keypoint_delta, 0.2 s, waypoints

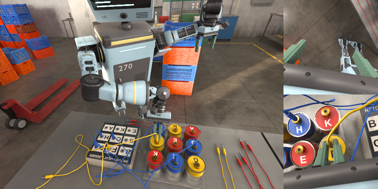R 50 554 426, -11 83 -55, -98 0 19, 12. L 363 272 834, 0 100 -1, -89 0 -45, 110. Base. Camera 710, -3 58 81, 100 4 0

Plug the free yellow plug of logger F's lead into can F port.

R499508499488502503512502499 L500500499 B500500500
